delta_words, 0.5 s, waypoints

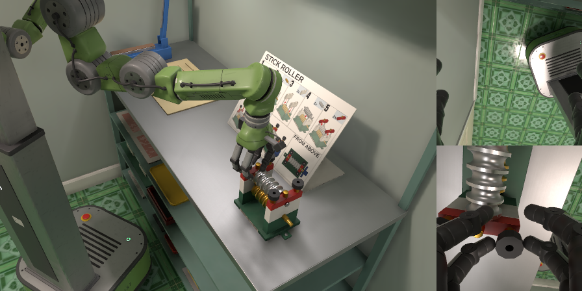R 99 650 701, 0 100 0, -74 0 -67, 29, tips 19 -22 147, 18 23 147, -18 22 147, -18 -23 146. L -585 648 1410, 0 100 0, 63 0 -78, 126, tips 18 74 147, 18 -74 147, -18 -74 147, -18 74 147. Base. Camera 809, 1 63 77, 100 -2 0

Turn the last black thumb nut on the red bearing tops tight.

R left 9 near 5 cw 34 close 27t500514495i500480493m500481493r500519493 L right 0 tipaway 0 B500500500
